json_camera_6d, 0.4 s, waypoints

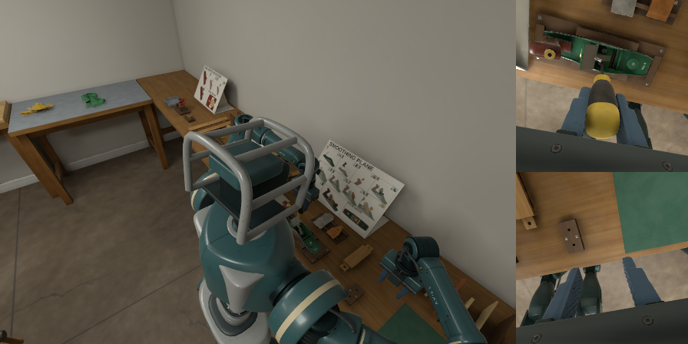R 406 351 761, -2 76 65, 57 54 -62, 50. L 180 138 1020, 0 76 65, 58 53 -62, 29. Base. Camera 1826, 0 -76 -65
{"right": {"position": [0.406, 0.351, 0.761], "rotation": [0.818, -0.364, 0.444, 0.575, 0.540, -0.615], "gripper": 0.050}, "left": {"position": [0.180, 0.138, 1.020], "rotation": [0.813, -0.376, 0.444, 0.582, 0.526, -0.620], "gripper": 0.029}, "base": [0.000, 0.000, 0.000]}

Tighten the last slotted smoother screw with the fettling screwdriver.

{"right": {"position": [0.406, 0.350, 0.761], "rotation": [0.818, -0.364, 0.444, 0.574, 0.540, -0.615], "gripper": 0.050}, "left": {"position": [0.179, 0.138, 1.022], "rotation": [0.813, -0.375, 0.446, 0.582, 0.530, -0.616], "gripper": 0.001}, "base": [0.000, 0.000, 0.000]}
